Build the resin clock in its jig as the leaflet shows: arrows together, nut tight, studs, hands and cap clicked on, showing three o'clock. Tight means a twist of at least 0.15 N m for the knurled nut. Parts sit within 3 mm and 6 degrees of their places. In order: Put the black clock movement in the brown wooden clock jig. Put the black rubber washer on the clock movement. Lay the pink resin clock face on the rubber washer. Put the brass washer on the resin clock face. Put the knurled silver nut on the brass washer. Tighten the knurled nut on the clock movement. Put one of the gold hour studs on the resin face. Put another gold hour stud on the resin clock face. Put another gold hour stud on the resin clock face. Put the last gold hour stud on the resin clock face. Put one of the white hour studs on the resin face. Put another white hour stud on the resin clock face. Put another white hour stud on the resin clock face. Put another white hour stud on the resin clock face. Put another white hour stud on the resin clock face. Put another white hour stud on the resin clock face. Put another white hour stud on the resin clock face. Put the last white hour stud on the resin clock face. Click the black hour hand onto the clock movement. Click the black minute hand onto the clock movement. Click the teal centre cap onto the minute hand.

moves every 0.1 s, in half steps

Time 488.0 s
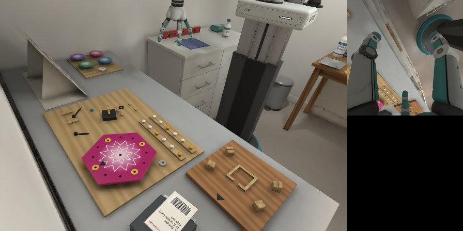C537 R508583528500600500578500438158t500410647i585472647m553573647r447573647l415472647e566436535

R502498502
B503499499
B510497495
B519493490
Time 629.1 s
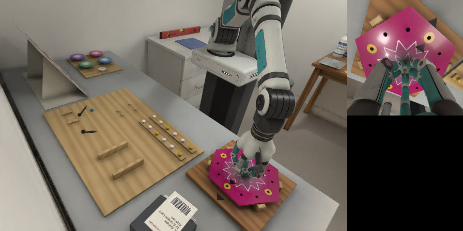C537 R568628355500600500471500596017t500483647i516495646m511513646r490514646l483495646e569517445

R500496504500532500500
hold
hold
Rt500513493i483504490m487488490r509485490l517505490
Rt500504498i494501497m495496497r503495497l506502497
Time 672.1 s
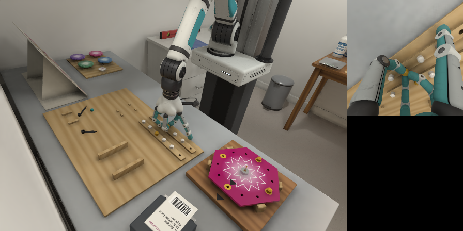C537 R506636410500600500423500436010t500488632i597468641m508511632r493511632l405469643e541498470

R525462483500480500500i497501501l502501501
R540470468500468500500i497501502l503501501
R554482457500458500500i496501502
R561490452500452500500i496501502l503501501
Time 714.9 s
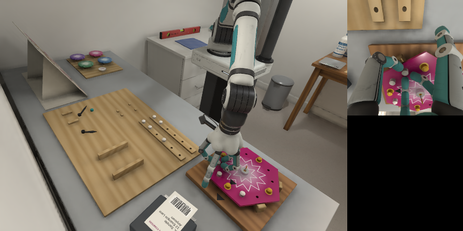C537 R548630362500600500597500476025t500479632i598468640m512516632r488517632l401468640e560513448

R498476504i513496491l487496491
R489476513500506500500t500501500i511496491r501499500l489496492
R473482522500512500500i508497493r501499500l492497493
R452492535500520500500l496499496
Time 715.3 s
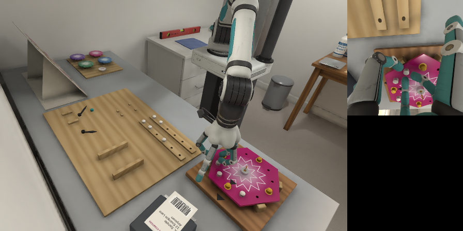C537 R544626365500600500595500470024t500480632i611464631m512516632r488517632l390464632e559510450

R435504546500526500500i503499498l498499498
R423512555500530500500
R419512557500534500500
R417512559500534500500
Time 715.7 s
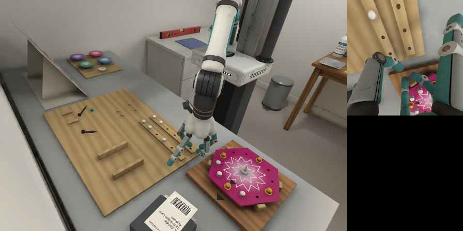C537 R528629376500600500586500449024t500480632i611464631m512516632r488516633l388463630e552507455

R417512559500534500500i502500498l499500499
R417512559500534500500
R419514559500534500500l499500499
R427512552500530500500
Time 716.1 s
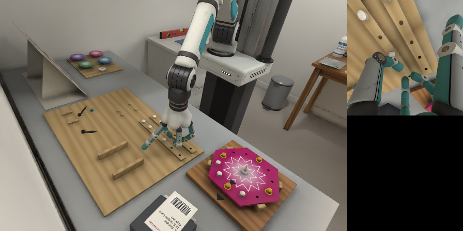C537 R510633388501600499570499429024t500480632i611464631m512516632r488516633l389464631e544505460

R438512544500526502500i503499497
R462518528502516502500
R483526515502508500500
R494524506i502499498
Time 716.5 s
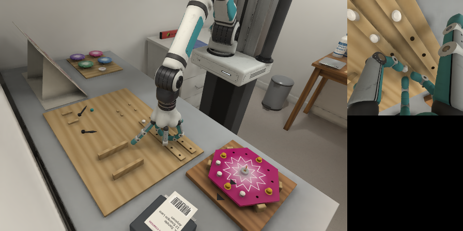C537 R503637393501600500563500422024t500480632i612464630m512516632r488516633l389464631e539506461

R498518504
R500508502i501499499
hold
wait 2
Rt500503500m498497500r502497500
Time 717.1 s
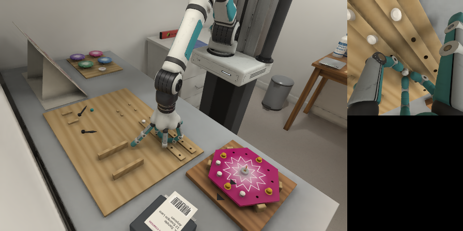C537 R503639393500600500563500422024t500480632i613463629m512516632r488516633l389464631e538508460

Rt500505500m497496500r503496500
Rr503496500
Rt500505500m497496500r503496500
Rt500505500m497496500r503496500
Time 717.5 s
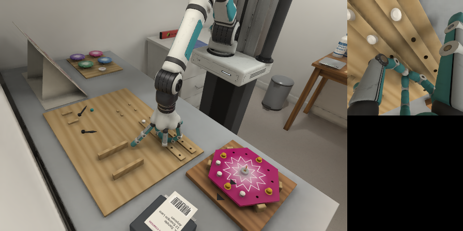C537 R503639393500600500563500422014t500485632i613463629m509512633r491512633l389464631e538508460

Rt500505500m497496500r503496500
Rt500502498m499498498r502498498l499500499
Rt500507494i497501503m496494494r504494494l501500501
Rt500511489i494502505m493491490r507491490l504501503
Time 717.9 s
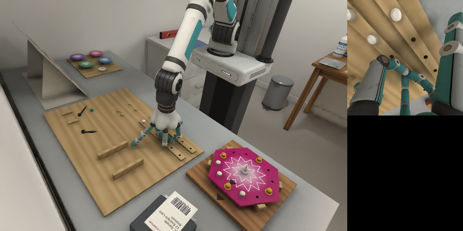C537 R503639393500600500563500422010t500487633i613463629m508511633r492511633l390464632e538508460

Rt500512489i493503507r507490490l506502505
Rt500512490i494502505m492490491r507490491l506502505
Ri494502505l506502505
Ri494502505l506502505
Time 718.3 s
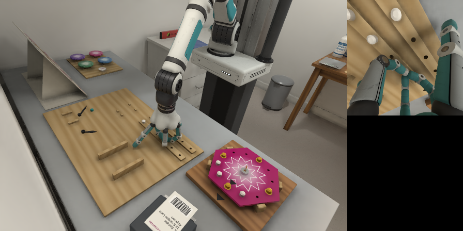C537 R503639393500600500563500422010t500488632i605466636m508511632r493511632l396466637e538508460

Ri494502504l504501503
hold
R500492504
R500482504i496501502
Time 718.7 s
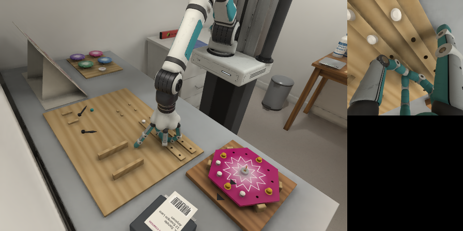C537 R503639393500600500563500422010t500488632i598468641m508511632r493510632l400467640e538508460

R508470502i495502503
R520460497498502500500
R541460490498504500500i496501502
R567472482500506500500
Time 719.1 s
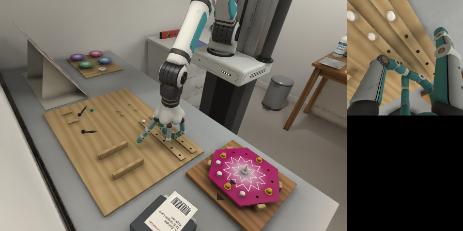C537 R507632392500600499562499421009t500488632i594470643m508511632r493510632l400467640e542503462

R585486479502510500500
R595490476500510500500i497501501
R599488476500510500500
R599488476500510500500
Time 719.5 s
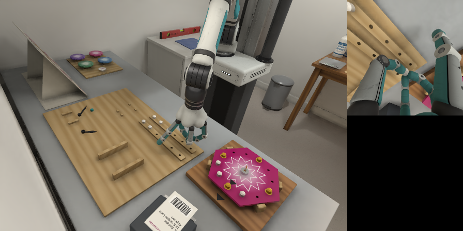C537 R527629386500600500556500417009t500488632i590471645m508511632r493510632l400467640e551501461

R599488474500510500500
R597488474500510498500
R597488474500510498500
R597488476498510498500
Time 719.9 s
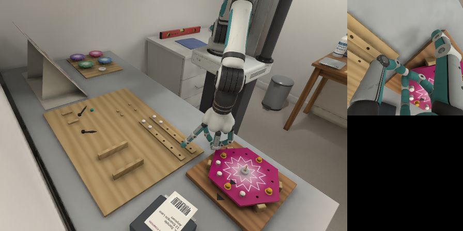C537 R548627380500600501549501413009t500488632i589471645m508511632r493510632l400467640e560501459

R587490479498510500500
R569492484500508500500
R547500489500504498500
R524510495
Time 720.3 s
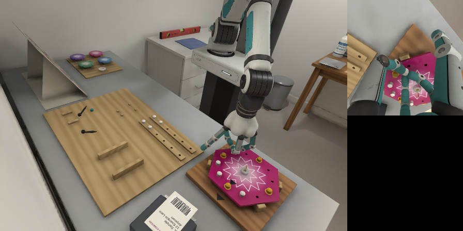C537 R563626376500600500544500410009t500488632i589471645m508511632r493510632l400467640e567502458

R508512500
R502506502
hold
hold
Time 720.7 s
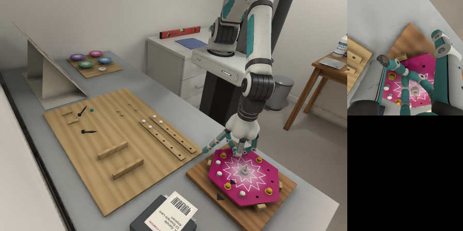C537 R564628376500600500544500410009t500488632i589471645m508511632r493510632l400467640e567503457

hold
R500502502
R502508502
R502510504
R502508504
